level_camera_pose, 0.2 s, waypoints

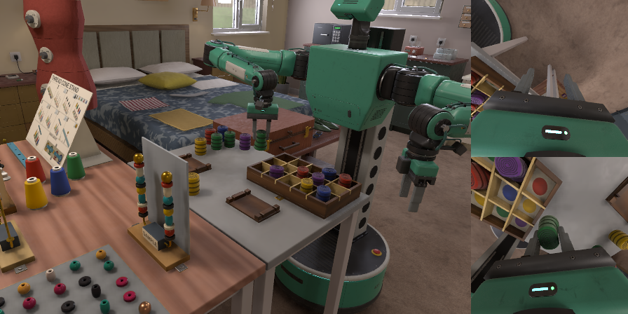R 111 449 1214, 0 100 1, -100 0 4, 36. L 458 441 761, 0 100 0, -12 0 -99, 63. Base. Camera 591, 1 41 91, 100 -4 0
R528612554500600501400500504036 L614610440500600500488500401063 B500500500

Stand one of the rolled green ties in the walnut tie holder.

R546612535500600500400500504036 L615610440500600501487501401063
